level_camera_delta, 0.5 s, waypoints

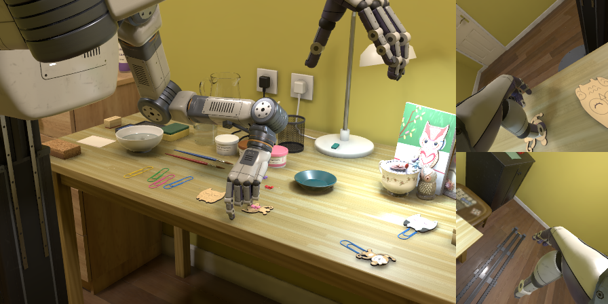R 167 142 717, 0 100 0, 86 0 -50, 96, tips 15 -12 123, 21 106 124, 4 106 125, -13 107 122, -28 104 102. L 29 555 1122, 1 100 0, 52 0 85, 43, tips 17 -8 123, 15 -89 124, 6 -44 75, -9 -40 66, -21 -39 60. Base. Camera 573, 0 35 94, 100 0 0

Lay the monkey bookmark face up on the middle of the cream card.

R500500500 L500500500500500500504t499504500i500500500m500500500r500500500l501500499 B499500500
